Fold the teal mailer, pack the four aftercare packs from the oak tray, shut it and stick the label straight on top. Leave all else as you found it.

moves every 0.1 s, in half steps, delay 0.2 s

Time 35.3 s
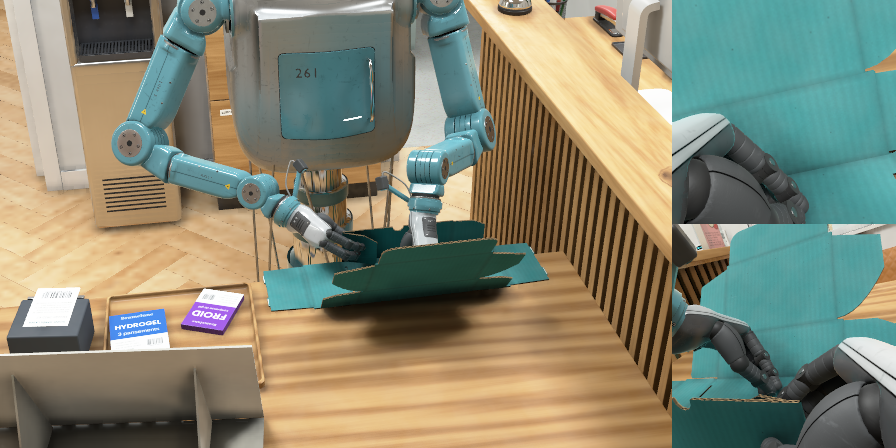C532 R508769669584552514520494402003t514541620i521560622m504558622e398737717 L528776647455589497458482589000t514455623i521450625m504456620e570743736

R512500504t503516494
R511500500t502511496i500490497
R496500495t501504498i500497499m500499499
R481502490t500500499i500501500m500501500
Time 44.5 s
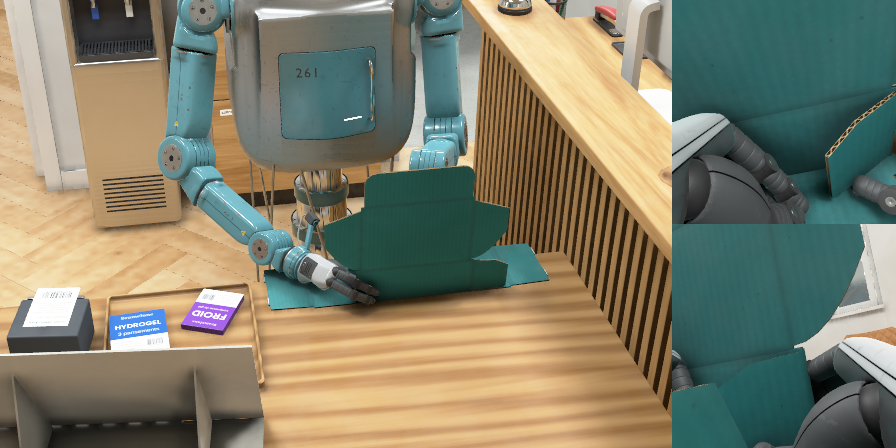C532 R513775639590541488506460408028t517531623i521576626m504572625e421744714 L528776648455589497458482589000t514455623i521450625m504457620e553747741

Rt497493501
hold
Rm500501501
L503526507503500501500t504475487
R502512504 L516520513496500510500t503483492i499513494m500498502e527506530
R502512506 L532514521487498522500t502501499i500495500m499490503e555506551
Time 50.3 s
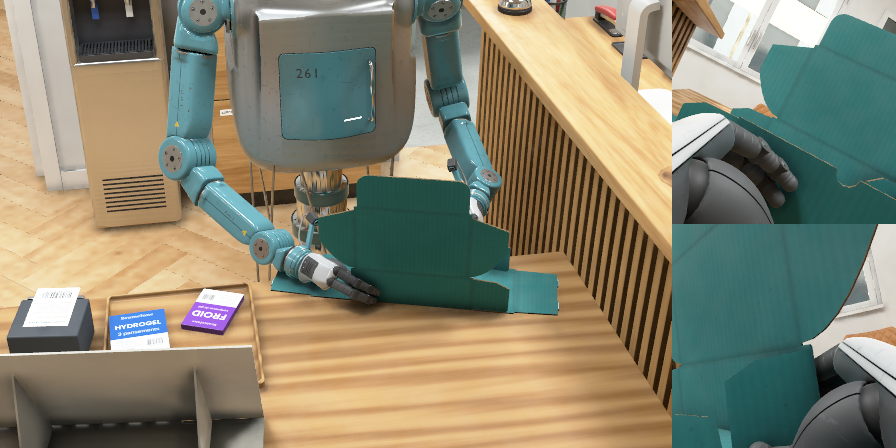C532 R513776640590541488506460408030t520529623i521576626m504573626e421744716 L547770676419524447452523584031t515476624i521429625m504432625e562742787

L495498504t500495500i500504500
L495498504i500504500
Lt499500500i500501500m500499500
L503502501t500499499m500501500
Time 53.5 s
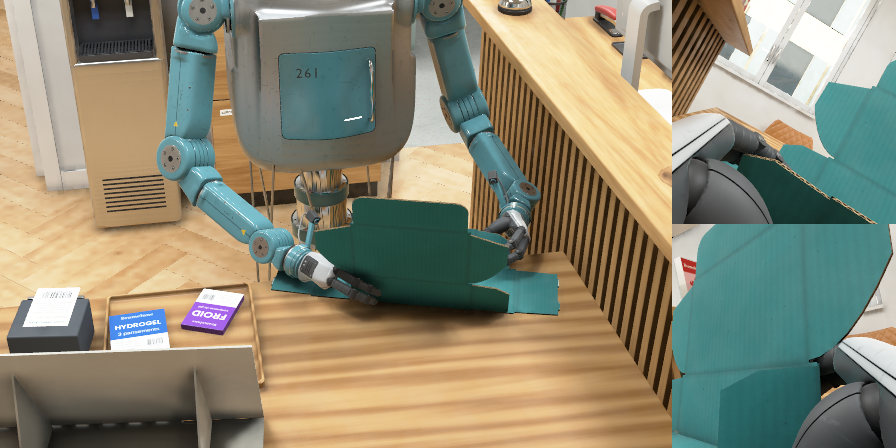C532 R514773637590541488506461408071t519503624i521591625m504587625e421743713 L569770663422519441445524580063t515492625i521414625m504414625e570745773

Rt497521499i499487500m500493499 L502500521e506494519
L501500519
Ri500492499m500493500 L498500520
Rt500505499i500494499m500492500 L495502524
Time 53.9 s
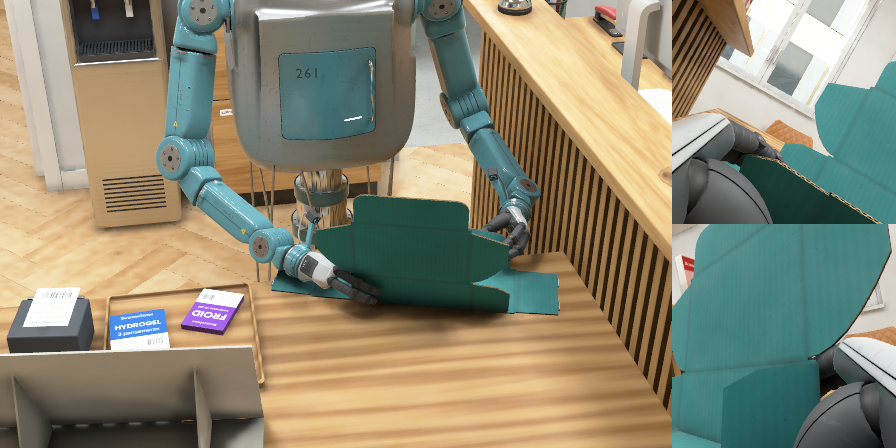C532 R513774637590542488507461408045t517519624i520578625m504581624e421743713 L570770668422519441445524580064t515492625i521414625m504414625e571744777

Rt501500500i500496500m500493500 L493502526
Rm500495500 L491502532
L488500535
L486502536
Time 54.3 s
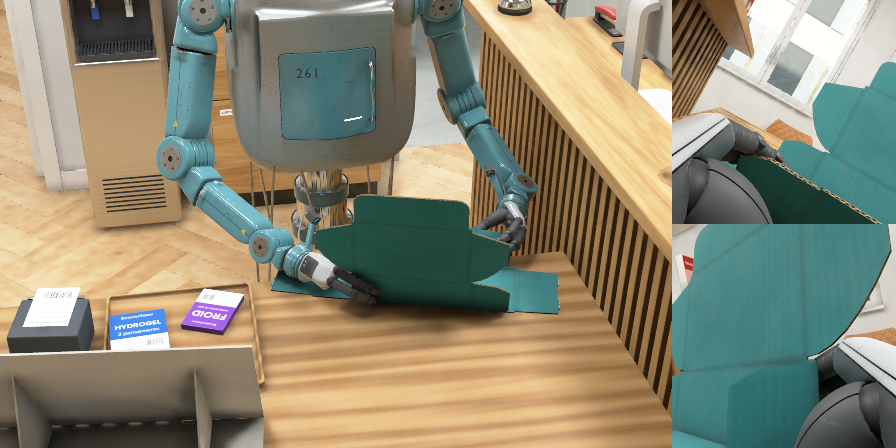C532 R513774637590542488507460408036t517522624i520573625m504573624e421743713 L569770673422519441445524580064t515492625i521414625m504414625e569743782

Rt499500500m500499500 L486502536
L486502534
Rt499500500 L485502532
Ri500501500m500500501 L484502530
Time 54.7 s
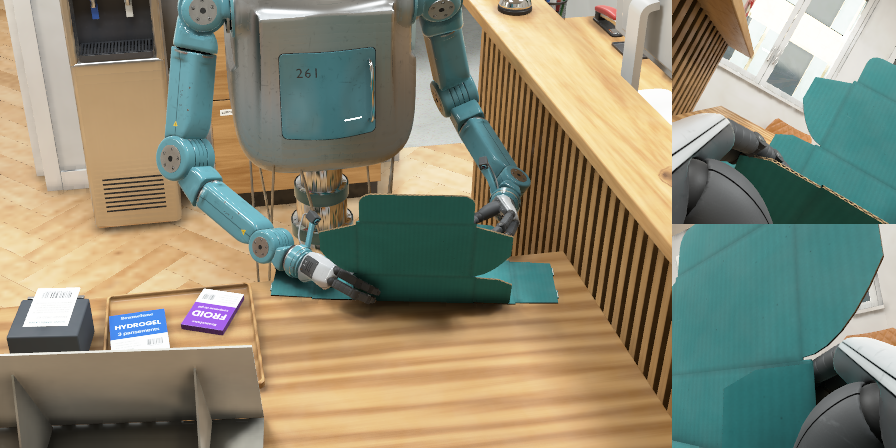C532 R513774637590542488507460408036t517520624i520573625m504571624e421743713 L566771681422519441445524580064t515492625i521414625m504414625e565741788

Rt499500500 L485500528
L487500522
L490502517
Rt498500500i501500500 L496502510
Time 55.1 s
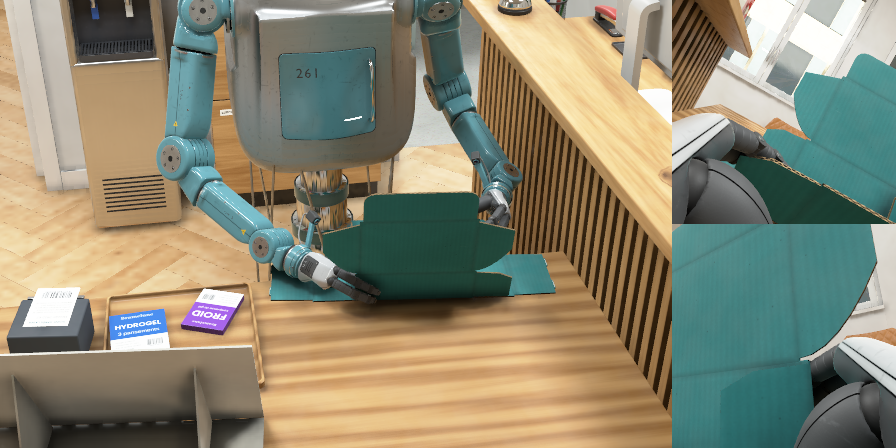C532 R513774637590542488507460408037t517520624i520574625m504571625e421743713 L563771687422519441445524580064t515492625i521414625m504414625e561740793

L499500503
L501500493
Rt499500500 L502500484
L503500481
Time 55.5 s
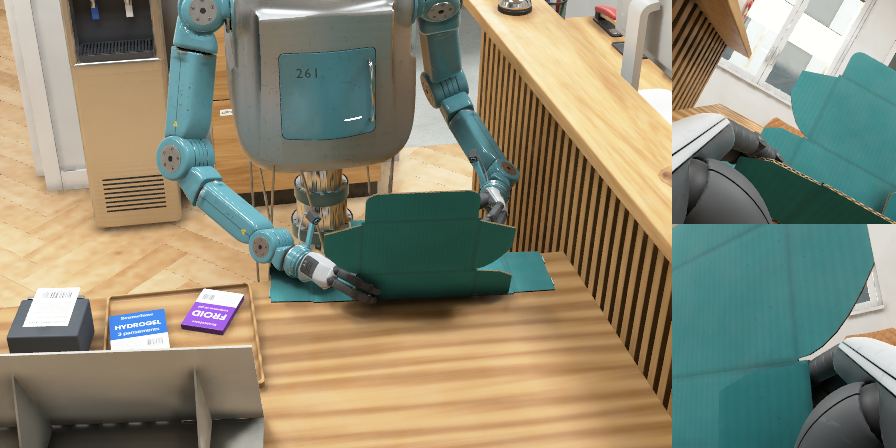C532 R513774637590542488507460408038t516520624i521574625m504571625e421743713 L562771687422519441445524580064t515492625i521414625m504414625e561740793

L502500484
L502500488
Le508498499
hold
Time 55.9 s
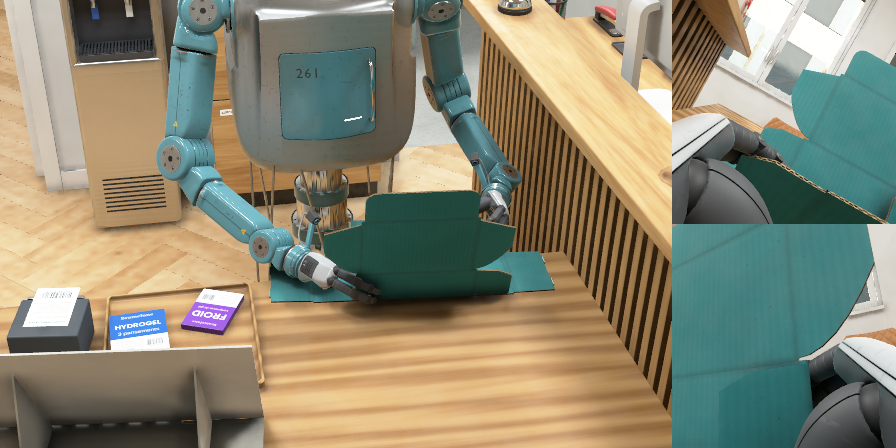C532 R513774637590542488507460408038t516520624i521574625m504571625e421743713 L563771684422519441445524580064t515492625i521414625m504414625e562741791

hold
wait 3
R499500503
hold
hold
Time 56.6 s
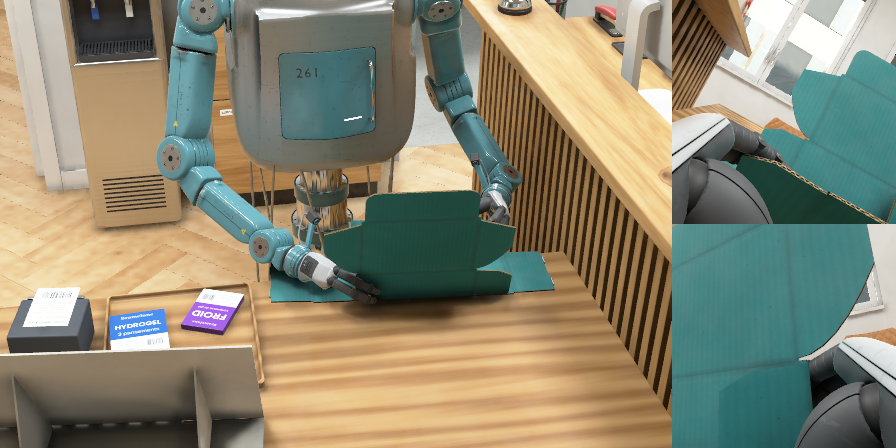C532 R513774637590542488507460408038t516520624i521574625m504571625e421743713 L563771684422519441445524580064t515492625i521414625m504414625e563740791

hold
R499494498
R499488498
R501490497506504500500t500499500i500501500m500501500
R501496497513506499500t500498500i500502500m500502500
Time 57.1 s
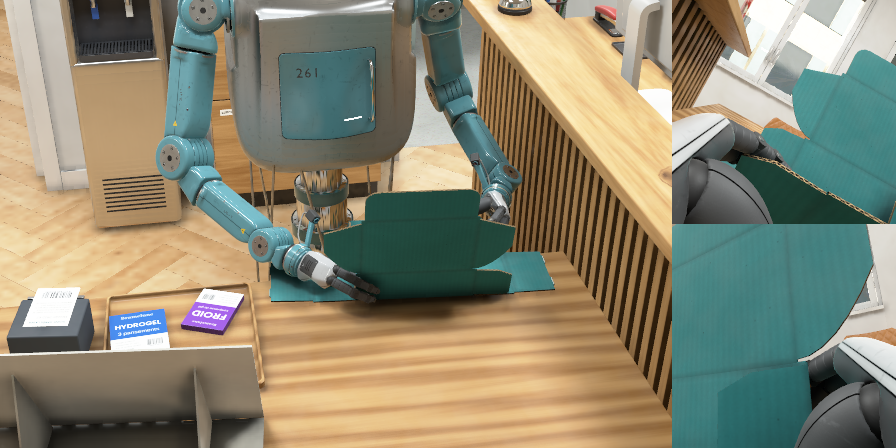C532 R513773637590542488507460408038t515519624i521574625m504571625e420743713 L563771684422519441445524580064t515492625i521414625m504414625e563740791

R501498497514506498500t500497500i500503500m500503500
R499498498514506497500t500497500i500504500m500504500
R499500498514508497500t500491500i500510500m500511500
R502500499514508498500t501484500i500515500m500515500
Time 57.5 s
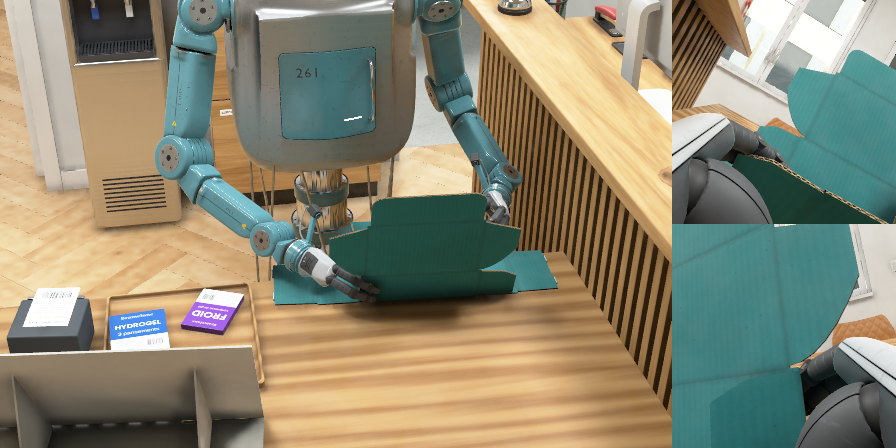C532 R513772636590542488502470405044t515516624i521577625m504574625e420743714 L563771684422519441445524580064t515492625i521414625m504414625e563740791

R502500499513506499500t500482499m500513500
R501500497513506499500i500506500
R500498496514508498500t500498500i500501500
R497498497514506498500t500504501i500499500
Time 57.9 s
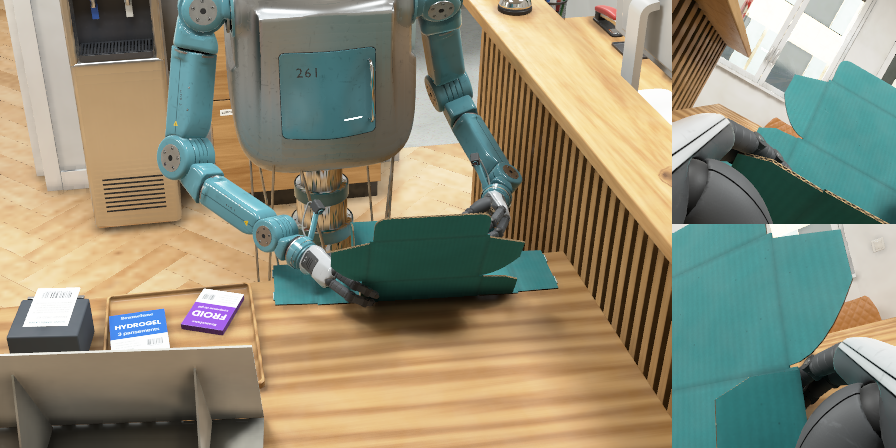C532 R513772636590542488497479402077t515498624i521591625m504589626e421744715 L563771684422519441445524580064t515492625i521414625m504414625e563740791

R478498494508504499500m500499500
R459496491t500508501i500496501m500498500
R447496491t500510501i500494501m500497500
R448494493t500509500i500494500
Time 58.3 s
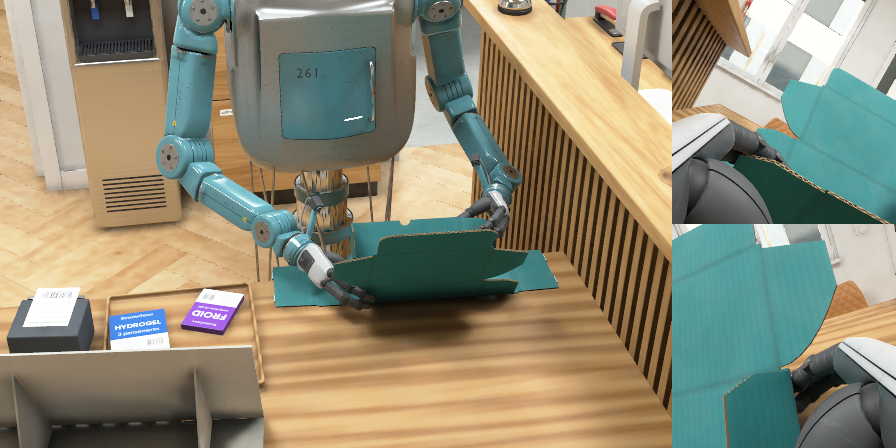C532 R509771635590542488493486401072t515502625i521590626m504589626e418743715 L563771684422519441445524580064t515492625i521414625m504414625e563740791

R447492498t500498499i500503499m500502499
R448490500
R448492500m500503500
R451490502t500503500i500496500m500497500
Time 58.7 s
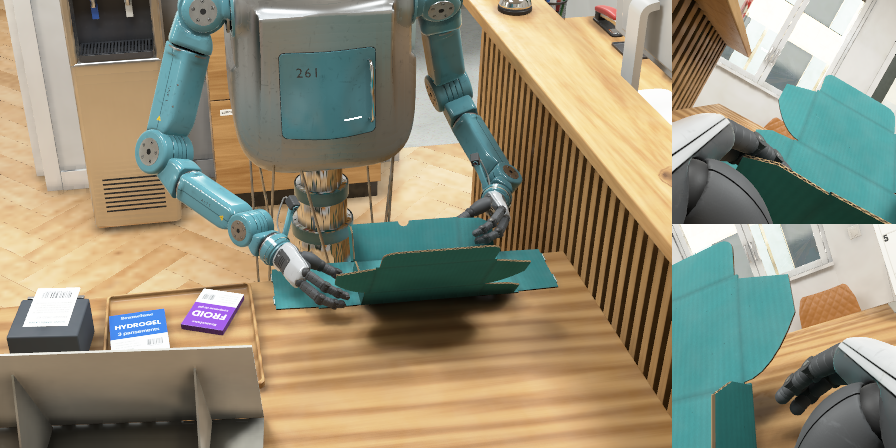C532 R497770634590542488493486401068t515506624i521589625m504589625e407740715 L563771684422519441445524580064t515492625i521414625m504414625e563740791

R469476515503500503500t500506500i500494500m500495500
R489462526505502507500t500506500i500494500e468490513
R499454530507502512500t500505500i500494500m500495500e474492511
R503454529509502516500t500505500i500495500m500495500e480492504
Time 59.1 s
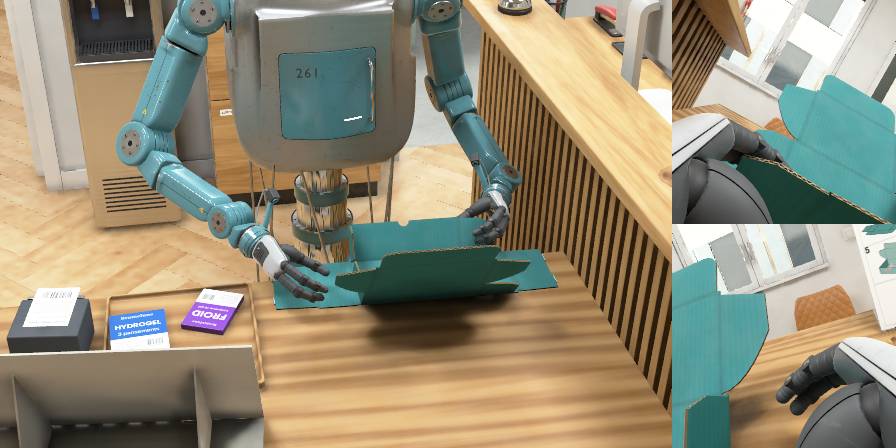C532 R491765637589545488493488401060t515509624i521585625m504586625e399737717 L563771684422519441445524580064t515492625i521414625m504414625e563740791

R508456531511502517500i500495500m500495500e488492496
R515460531511502517500t500504500i500495500m500495500
R525464529512502519500t500504500i500495500m500495500
R536470524512502519500t500504500i500495500m500495500
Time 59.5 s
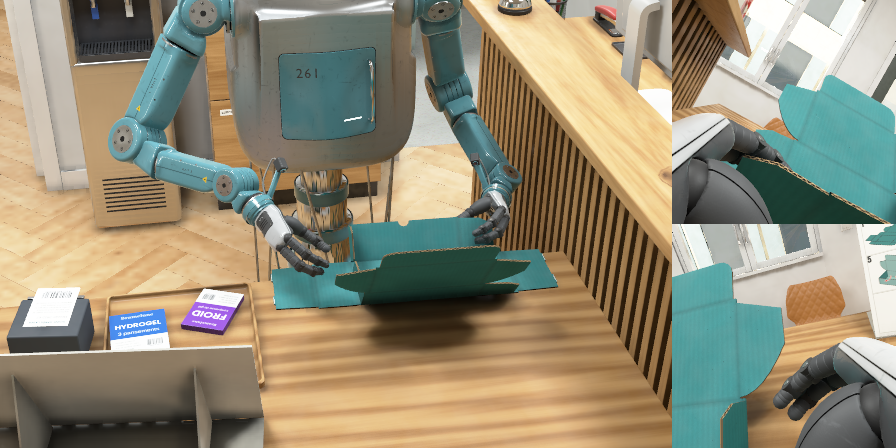C532 R492756644582556490492494400050t515514624i521578625m504580625e396736717 L563771684422519441445524580064t515492625i521414625m504414625e563740791

R544480519511502517500t500504500i500495500m500495500
R551488514509502518500t500504500i500496500m500496500
R554494511510504520500t500504500i500496500m500496500
R555496508512504519500t500504500i500496500m500496500
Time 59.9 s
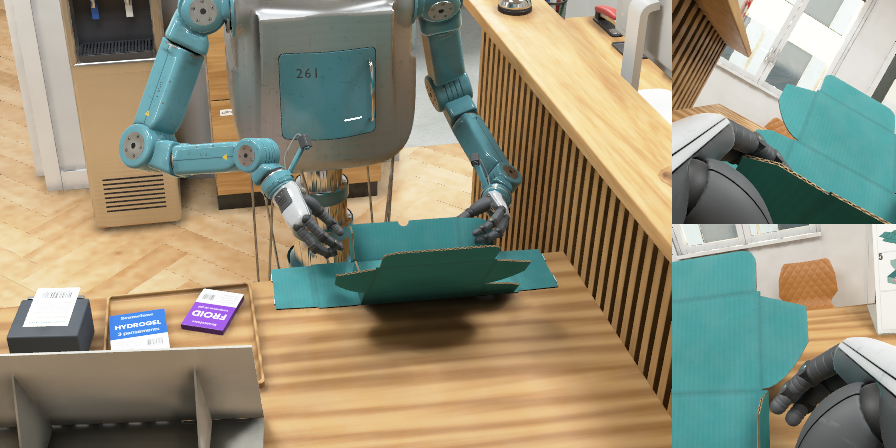C532 R501752648574567494490501400039t515519624i521572625m504574625e406738711 L563771684422519441445524580064t515492625i521414625m504414625e563740791

R555496508511502517500t500504500i500496500m500496500
R553496509511502517500t500504500i500496500m500496500e572496464
R552500507512502519500t500504500i500496500m500496500e572492464
R554504504512504519500t500504500i500496500m500496500e574490470
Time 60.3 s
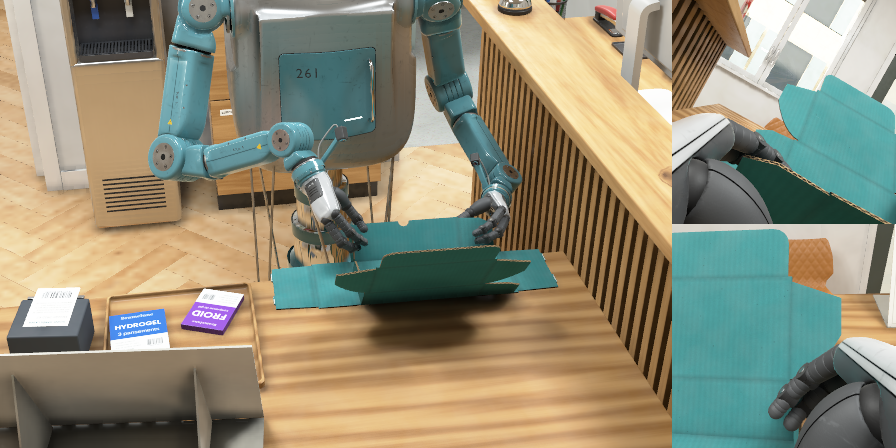C532 R512751650564577498487508401029t515523624i521567625m504569625e422740704 L563771684422519441445524580064t515492625i521414625m504414625e563740791

R554510504511504517500t500504500i500496500m500496500
R551516503509502518500t500504500i500496500m500496500
R548520502509502518500t500504500i500495500m500496500
R548526500511502517500t500504500i500495500m500496500
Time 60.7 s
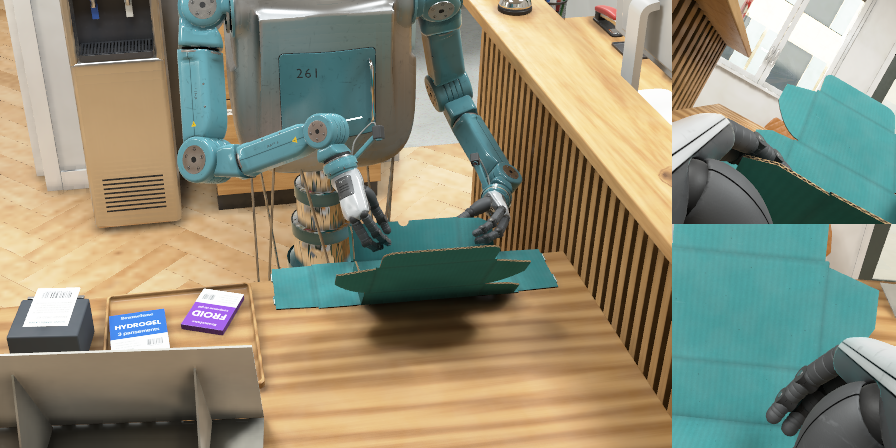C532 R523754651554584504484515402020t515528624i521563625m504564625e437737699 L563771684422519441445524580064t515492625i521414625m504414625e563740791

R545532499508502514500t500504500i500495500m500496500e551478482
R542536498506502509500t500504500i500495500m500496500e535474475
R542538496t500504500i500495500m500495500e526474474
R540536497t500504500i500495500m500495500e521474476
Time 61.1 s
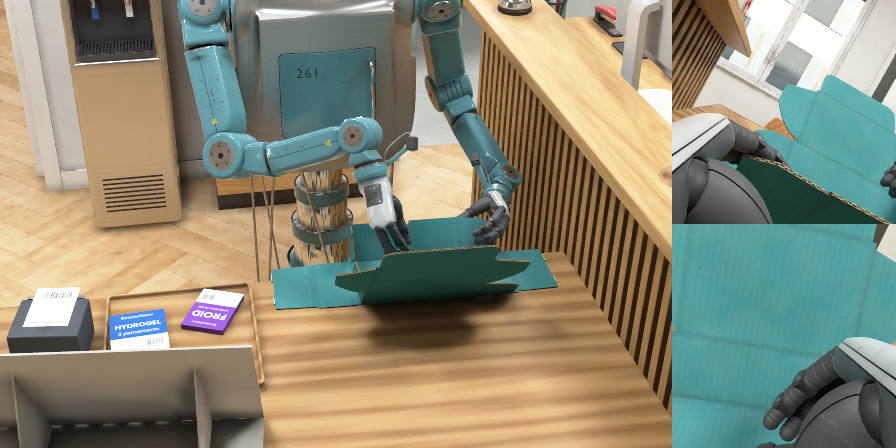C532 R532760651545589509480519404010t515533624i521557625m504559625e448732695 L563771684422519441445524580064t515492625i521414625m504414625e563740791

R525524498500500500500t500505500i500495500m500495500e513484484
R508508499t500505500m500495500
Rt500505500m500496500
Rt500505500
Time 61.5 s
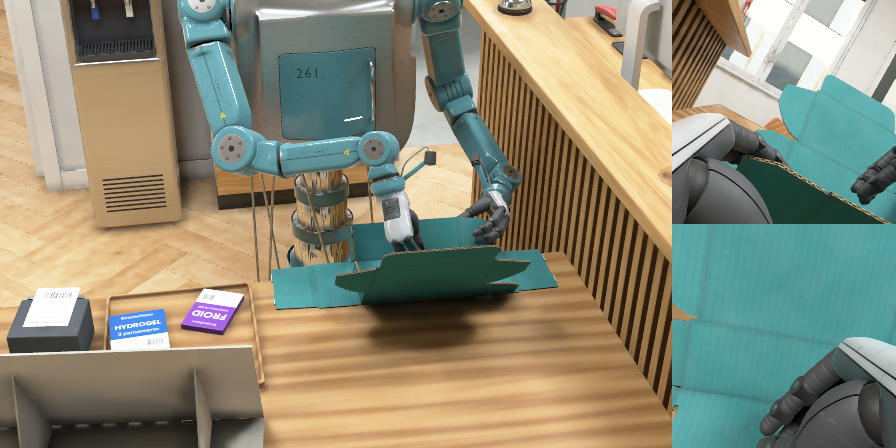C532 R538766651544589509480519404000t516538624i521551626m504553625e452729691 L563771684422519441445524580064t515492625i521414625m504414625e563741791

Rt500506498i499496498m500498499
R503500501t501515494i499489495m501495497 L503500503 B501499500
R504500505t501509497i499493498m500497499 L505500507 B502498500
R508500510t501503499i500497499m500499500 L507500508 B503496500
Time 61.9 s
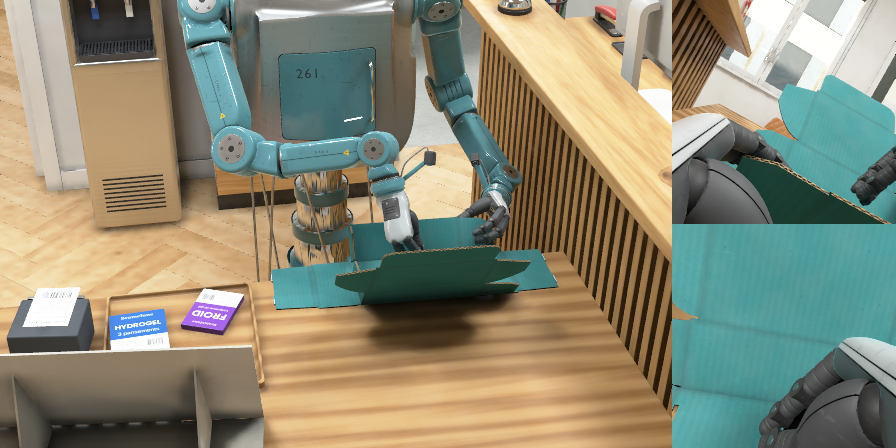C532 R538765650544589509480519404000t515542624i521550625m504549624e451729691 L563771684422519441445524580064t515492625i521414625m504414625e563740791

R512500513i499497499 L511500511 B504493500
R514502514 L514500514 B506491500
R515502516 L517500515 B507490500
R518500518t500503499i500497499 L520500518 B507490500
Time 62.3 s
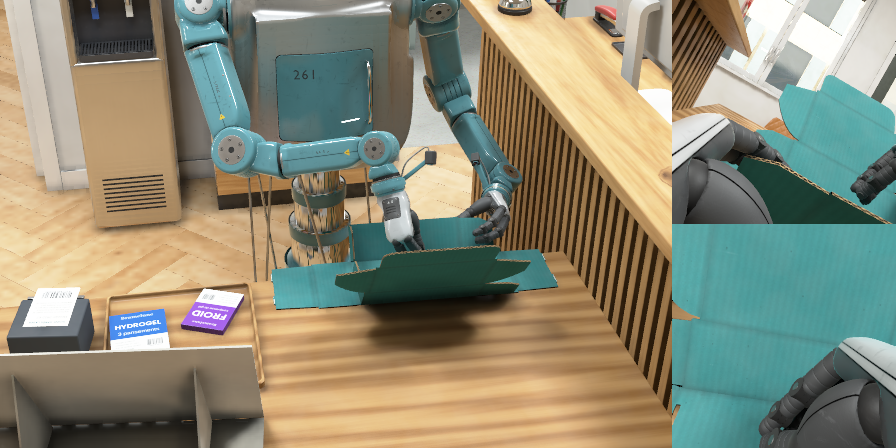C532 R538766651544589509480519404000t515541624i521551626m504549625e451729690 L563771684422519441445524580064t515492625i521414625m504414625e561740790

R522500521 L522502521 B508489500
R522500521 L520500522 B509488500
R522500521 L521500520 B509487500
R521500520 L522500521 B508488500
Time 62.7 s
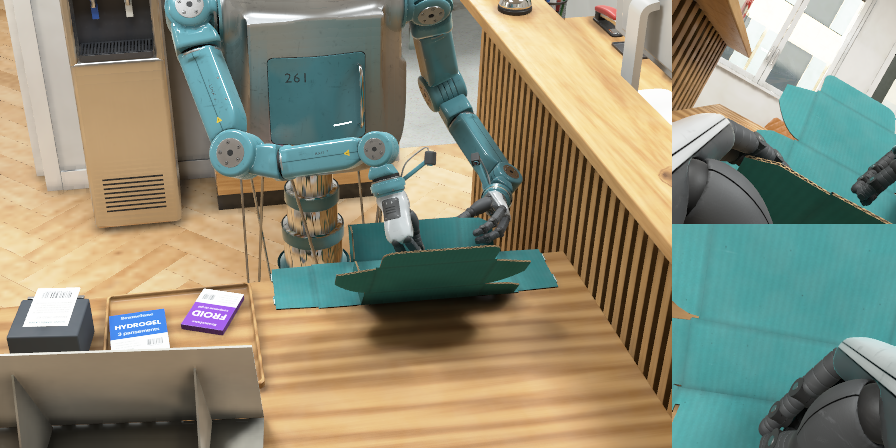C532 R538766651544589509480519404000t515541624i522551626m504549625e451729688 L563771684422519441445524580064t515492625i521414625m504414625e558738788

R522498521 L522500521 B508488500
R522500521 L522500521 B508489500
R519500520 L518500518 B508489500
R516500517 L516500517 B507490500
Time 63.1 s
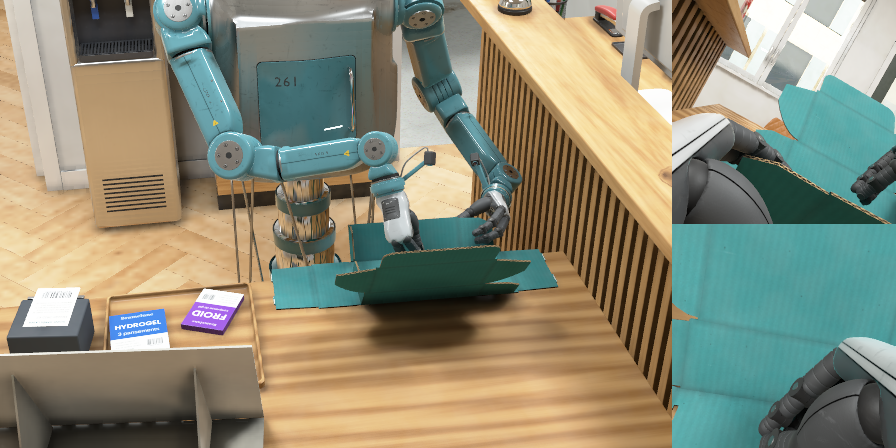C532 R538766650544589509480519404000t515541624i522551626m504549625e450729686 L563771684422519441445524580064t515492625i521414625m504414625e555737785

R515500516 L514500514 B505492500
R512500513 L511500511 B504494500
R510500509 L508500510 B503495500
R506500504 L507500506 B502497500
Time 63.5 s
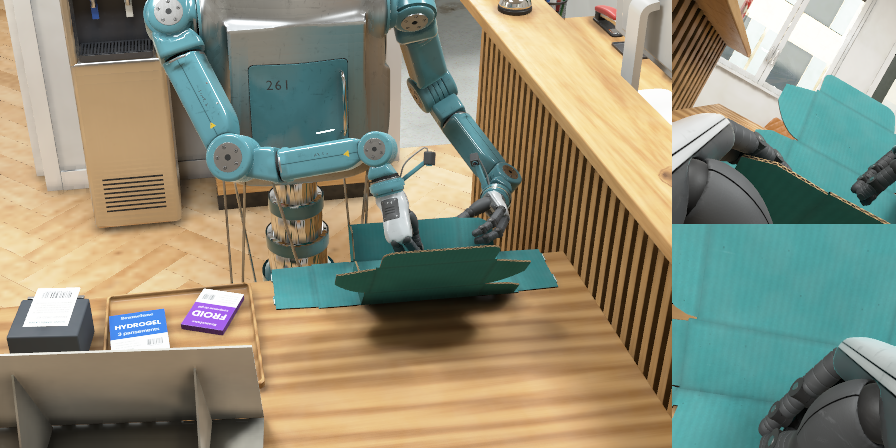C532 R537766651544589509480519404000t515541624i522551626m504549625e449729684 L562771684422519441445524580064t515492625i521414625m504414625e552736783

hold
hold
hold
hold
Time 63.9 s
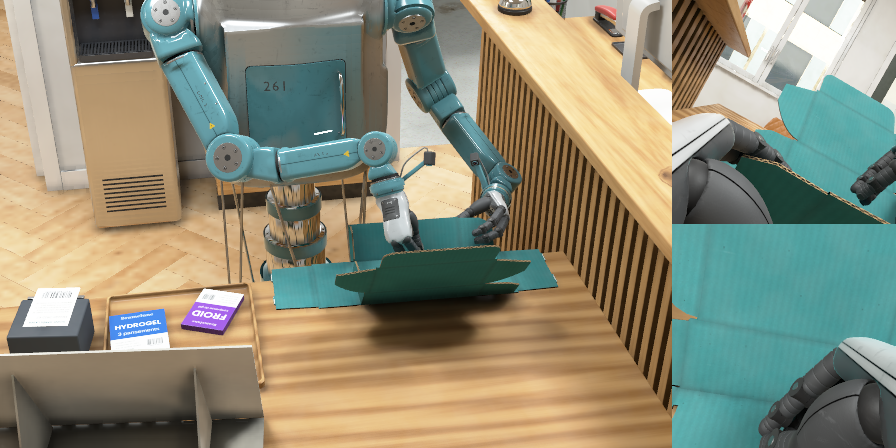C532 R538766651544589509480519404000t515541624i522551626m504549625e450729684 L563771684422519441445524580064t515492625i521414625m504414625e552736782

hold
L499500507
R500502500 L500500515
R502512499500494500500e494496490 L499500518
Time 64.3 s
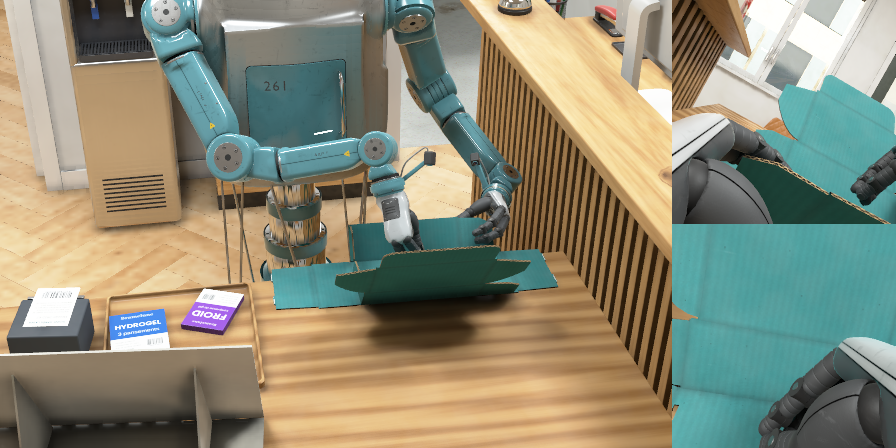C532 R538766651544589509480519404000t515541624i522551626m504549625e450729684 L563771685422519441445524580064t515492625i521414625m504414625e552736783

R503524497500488500500e489490479 L498500516
R502528495500484500500e487488473 L497500510
R503528497500486500500e488486475
R502530499500492500500e494488481
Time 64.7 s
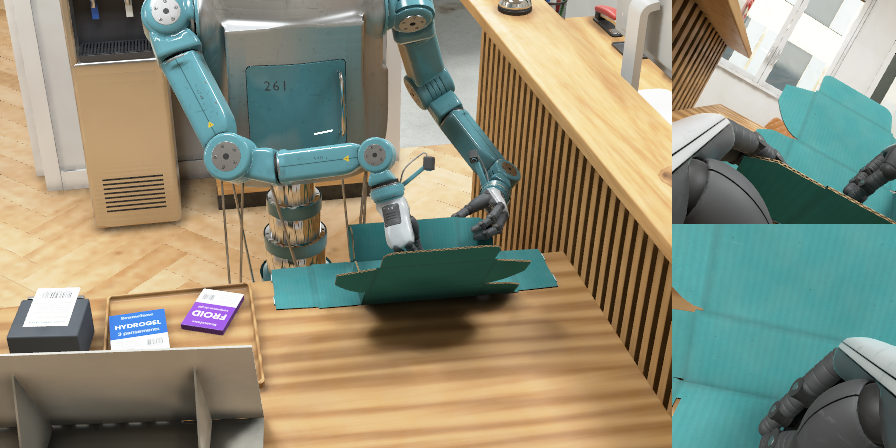C532 R538770650544589512487519403000t515541624i522551626m504549625e448727680 L562771688422519441445524580064t515492625i521414625m504414625e551735785

R502530499e498488486 L503500497t500498500i500503500m500503500
R499532498e499490487 L519500484502502499500t500492500i500508500m500508500
R500528500e500490489 L540498471501504497500t500489500i500512500m500512500
R499526503m500502502e500496496 L559496476501504497500t500489500i500512500m500512500
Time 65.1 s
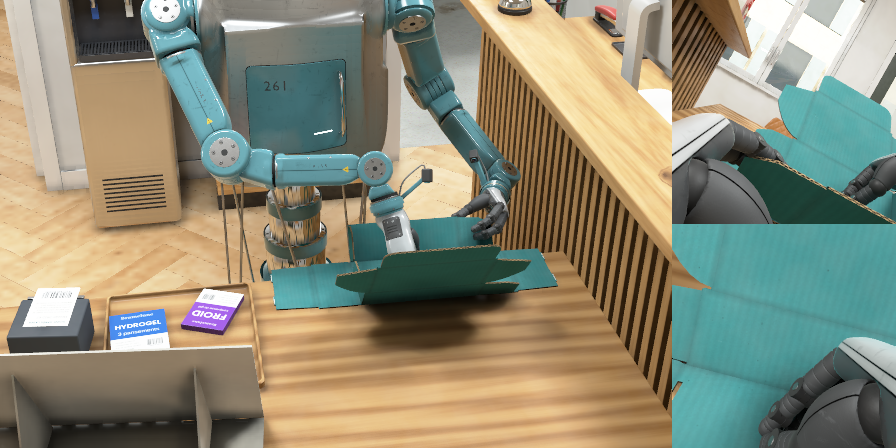C532 R539775650544589513491519402000t515541624i522551626m504547623e447724677 L564771687421520441446524581058t515490625i521417625m504417625e552735783

R498522505 L568496496503504497500t500490500i500512500m500512500
Rt501509497i499495498m500504503 L554498526503504497500t500490500i500512500m500512500
Rt502521491i498487494m500500501 L535500548501504497500t500490500i500505500m500505500
Rt504531484i497480489m500497499 L513504564501504497500t500496500i500504500m500504500
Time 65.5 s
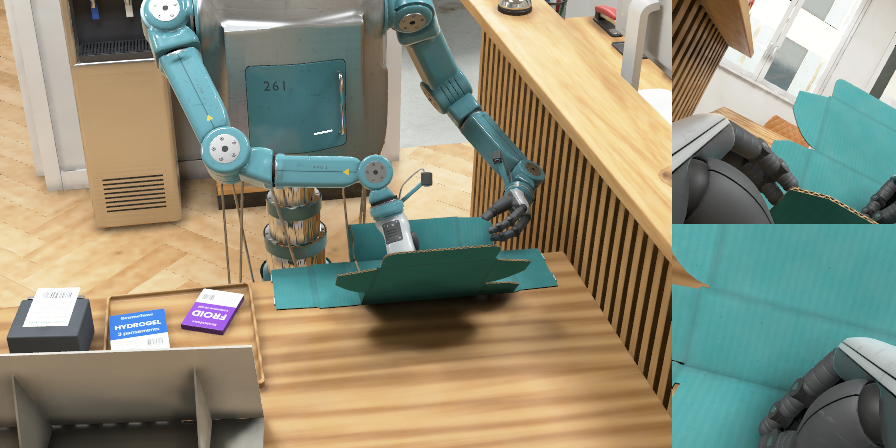C532 R539776649544589513491518402000t515540624i522550625m505544621e447723675 L576770686420522444449524583030t515477625i521432626m504432626e562735779

Rt504531484m500496499 L496504564503504497500t500496500i500502500m500502500
L475502538502502499500t500496499i500505499m500503499
L460500508t500498500i500501500m500501500e479492522
L453500491t500499500
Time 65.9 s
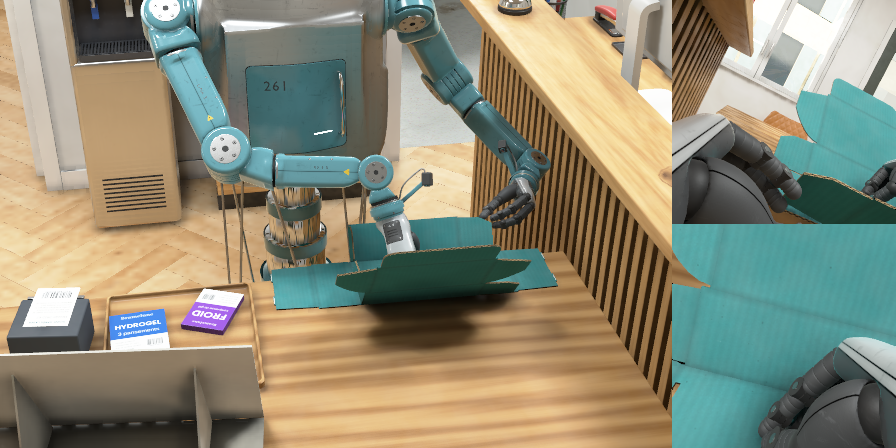C532 R539776649544589513491518402000t515544623i522549625m504543620e447723675 L575771698419525446451524584019t515471625i521437625m504436625e560731786

Rt504527486 L456500492
L472500494
hold
hold
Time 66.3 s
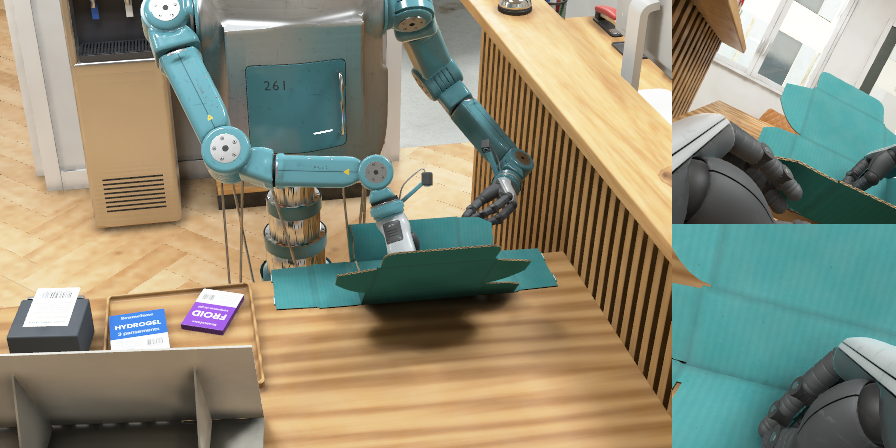C532 R539776649544589513491519402000t515544623i522549625m504543620e447723675 L567771697419524446451524584018t515470625i521437626m504436625e555731788

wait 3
L502502499
hold
hold
R495520504501500502500
hold
hold
R495522504
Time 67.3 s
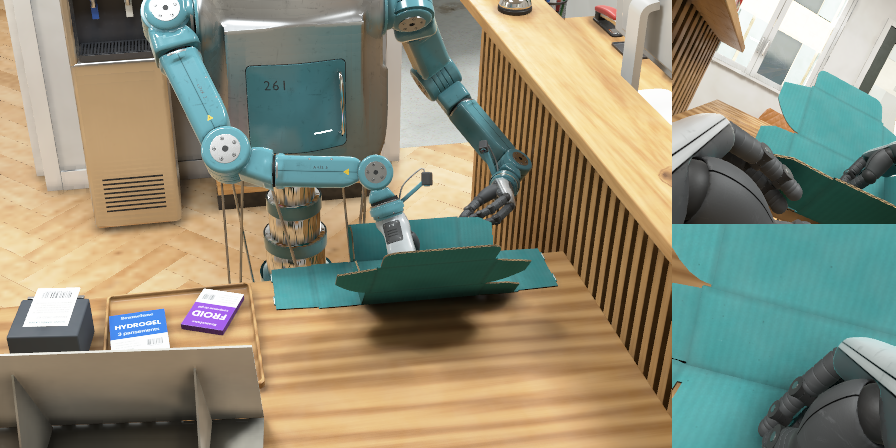C532 R539776649544589513492518402000t515545623i522550625m504543620e447723675 L567771697419524446451524584018t515470625i521437626m504436625e555731788

R497524503e500500500 L503502497
L506504483500502500500
L511506468500504500500
L513506462500506500500
L513506462t500502500i500498500m500498500
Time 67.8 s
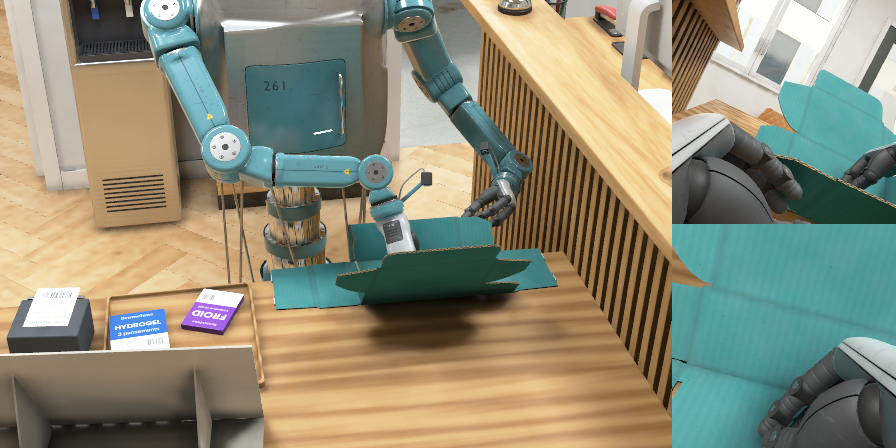C532 R539776649544589513492518402000t515545623i522550625m504543620e447722674 L567771693418524448453524585018t515470625i521437626m504437625e557733785

L509500468502502499500i500497500
L505496476i500498500
L503494481500500500500t500504500i500496500m500497500
L501494482t500502500i500497500m500498500
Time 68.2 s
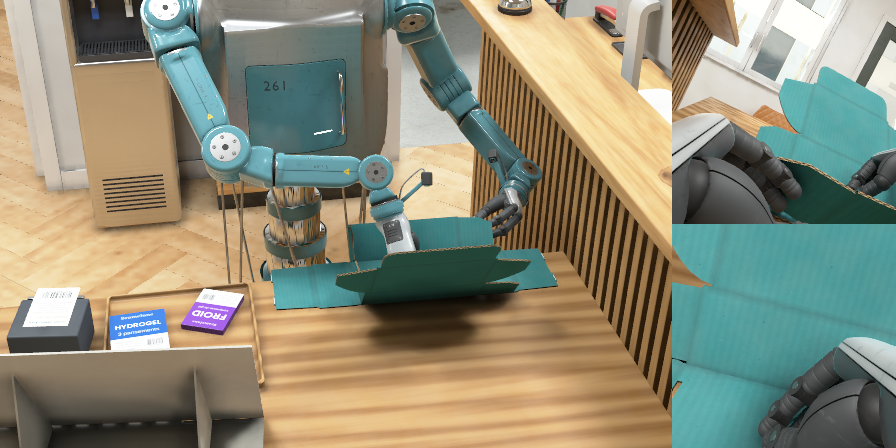C532 R539776649544589513492518402000t515545623i522550625m504543620e447722674 L569771687417525450455524586022t515471625i521435625m504435626e560734780

L500494483t500505500i500493500m500495500
L498496484t500501500i500496500m500498500
L496498484t500505500i500492500m500495500
L497498486t500502500i500495500m500499500
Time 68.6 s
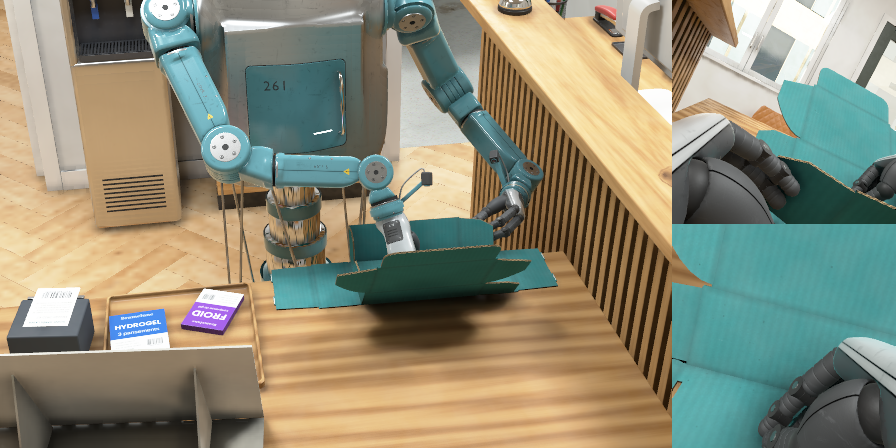C532 R539776649544589513492518402000t515545623i522550625m504543620e447722674 L569770684417524449454524586030t515475625i521431625m504431626e561735779

L495498487t500506500i500490500m500494500
L493500488t500502500i501494500m500498500
L493500488t500506500i501490500m500494500
L490500487t500502500i501495501m500498500e504498498
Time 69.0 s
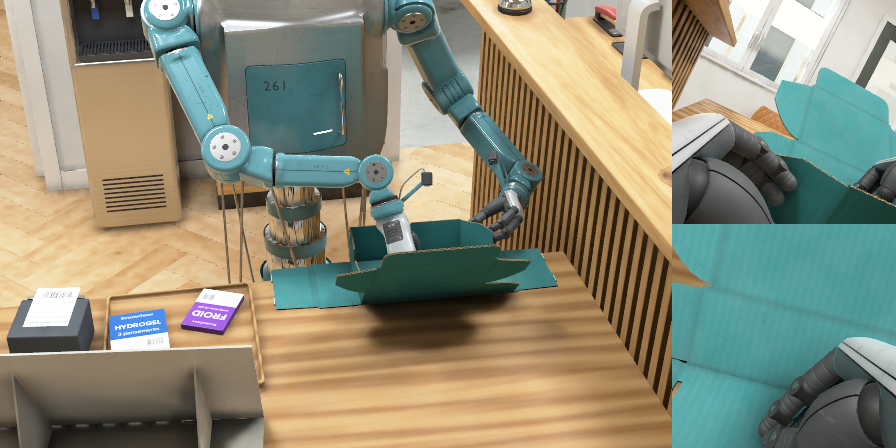C532 R539776649544589513492518402000t515545623i522550625m504543620e447722674 L568770681417524449454524586040t515480625i521424625m504426626e561736778

L482498483t500505500i500492500m500495500
L476498477i500494500
L464498476
L459498478
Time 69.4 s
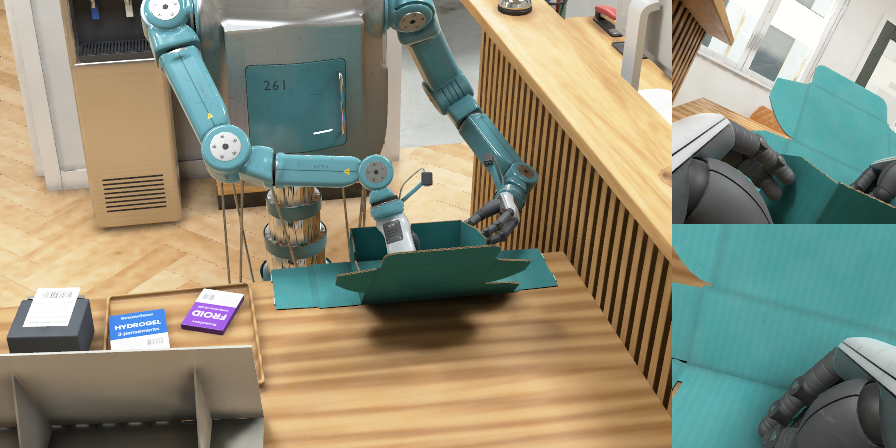C532 R539776649544589513492518402000t515545623i522550625m504543620e447722675 L564769678417524449454524586050t515484625i521417625m504421626e560736778

L461502483i501500500
L469504487t501497500i500501501m500503500
L479506491i500505501m500501500
L486504493t501493499i499504500m500502499
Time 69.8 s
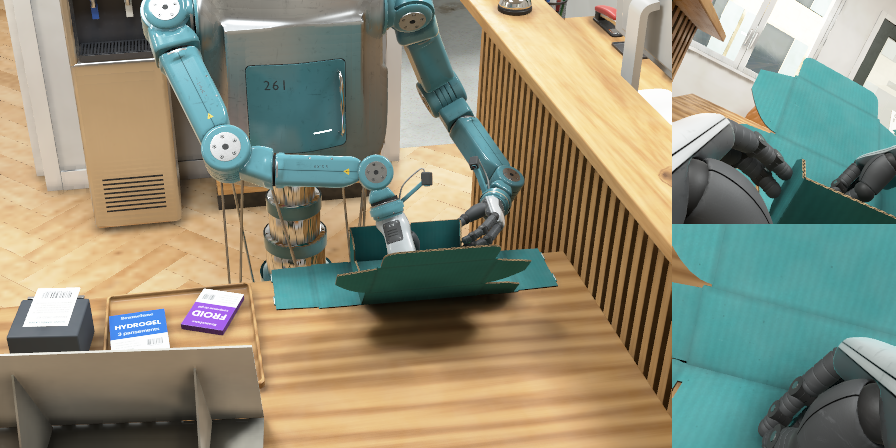C532 R539776649544589513492518402000t515545623i522550625m504543620e447722675 L556769675417524449454524586051t515485625i522415625m504421626e557737777

L491504495t500494499i500504499
L491504495t500494499i500504499m500503499
L491504495
L490504496t500496500i500503500m500503500
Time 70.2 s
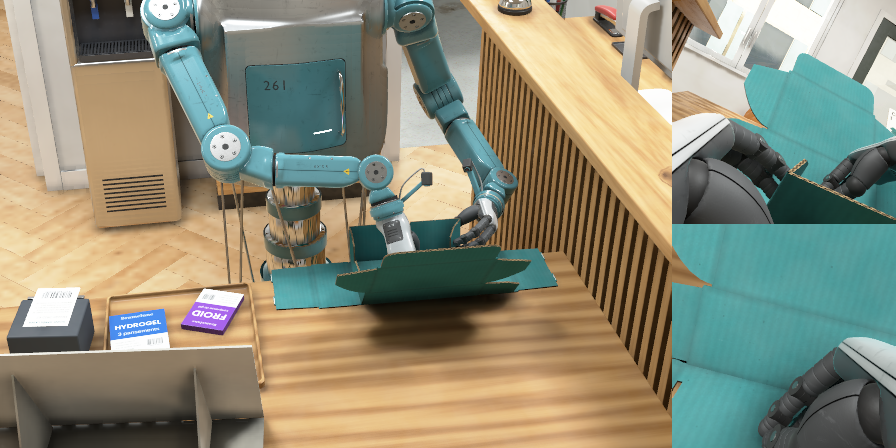C532 R539776649544589513492518402000t515545623i522550625m504543620e447722675 L553770674417524449454524586042t515479624i521420625m504423625e555738777

L488502498i500503500
L490502502t501496500i500503500m500502500
L493500503t501496499i500503500m500502500
L493500503t501496499i500503500m500503500
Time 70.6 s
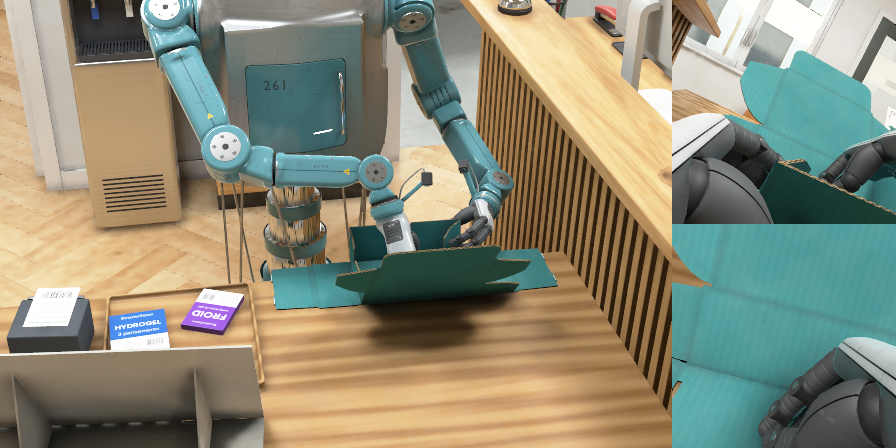C532 R539776649544589513492518402000t515545623i522550625m504543620e447722675 L551770674417524449454524586037t515476624i521423625m504426625e554738777

L494500502t501496499i500503500
L494500502t501495500i500504500m500503500
Lt501495500i500504500m500503500
L504502498
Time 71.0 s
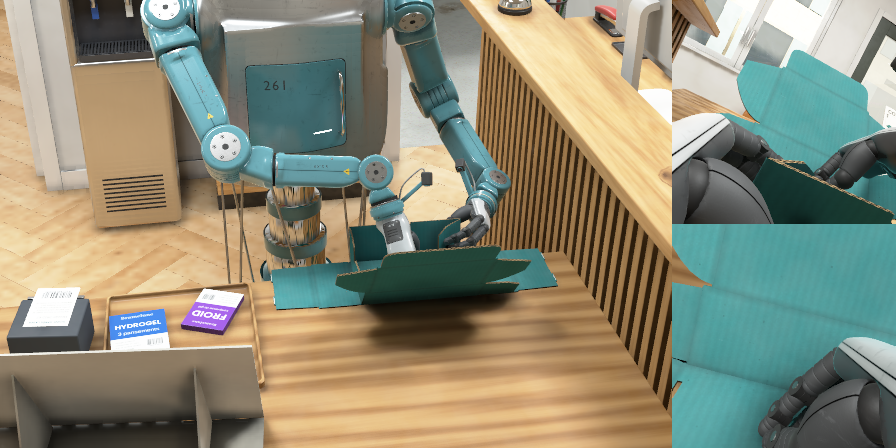C532 R539776649544589513492518402000t515545623i522550625m504542620e447722675 L550770675417524449454524586030t516472623i521426625m504429625e553738779

L523502497t500500499i500499500m500499500
L542500498t500502500i500497500m500498500
L551500499507496497500t499502500i500496500m500497500
L552500500513492495500t500502500i500497500m500497500e535482512
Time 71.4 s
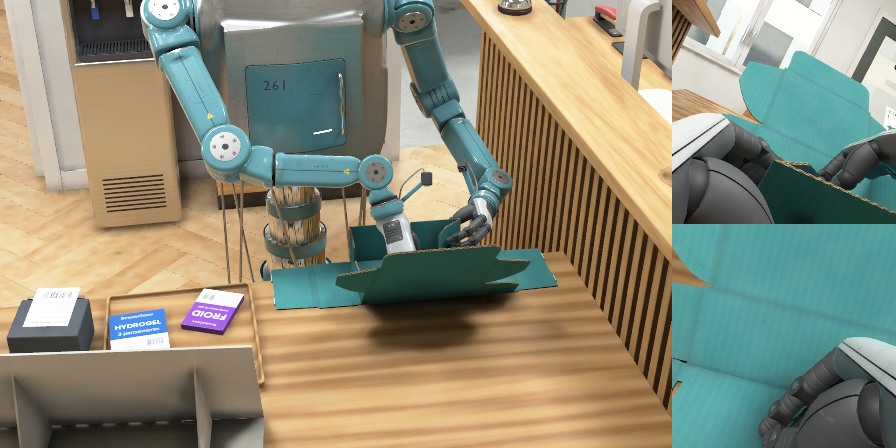C532 R539776649544589513492518402000t515545623i522550625m504542620e447722675 L554770675417524450455524586031t516474623i521426625m504429625e555738778

L552498500516488491500t500501500i500497500m500496500e538476519
L548498500516486491500t500506500i500494500m500494500
L530498499510492494500t500513500i500491500m500490500
Lt500513500i500494500
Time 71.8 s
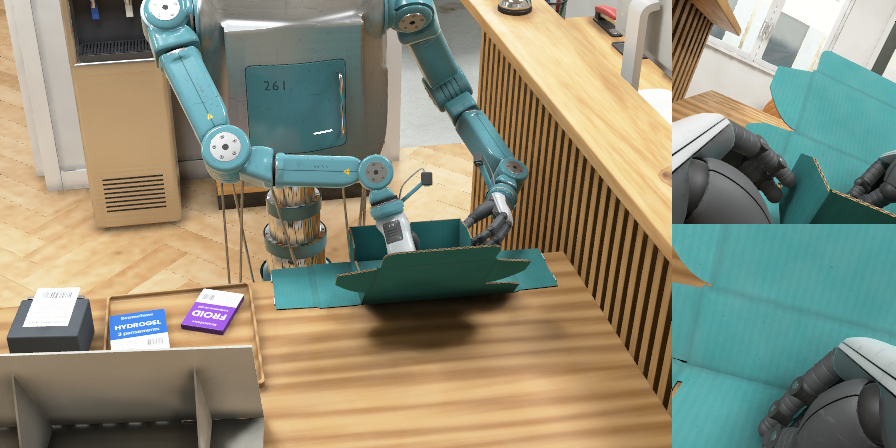C532 R539776649544589513492518402000t515545623i522550625m504542620e447722674 L565770675423534446449517584041t515478624i521421625m504424625e562733781

Lt500508500i500498500
hold
L502502499
hold
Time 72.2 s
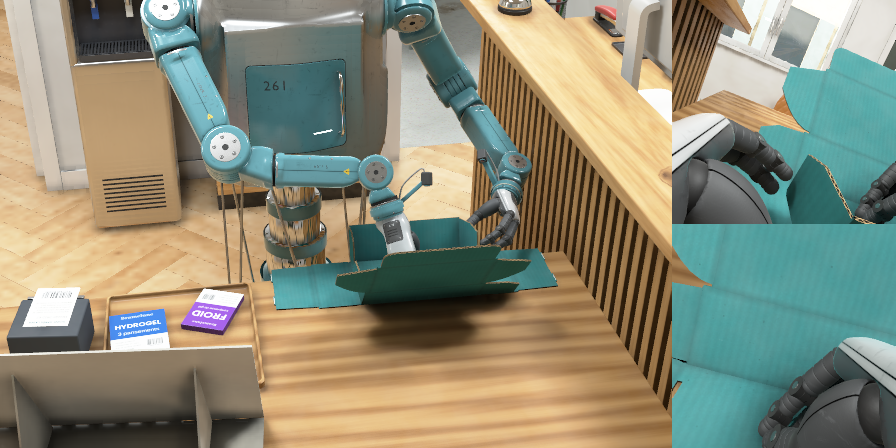C532 R539776649544589513492519402000t515545623i522550625m504542620e447722674 L566770675424536446449517584059t515490624i521416625m504416625e563733781

L522502491
L556504479
L574506459
L568510434
L556512415t500501500
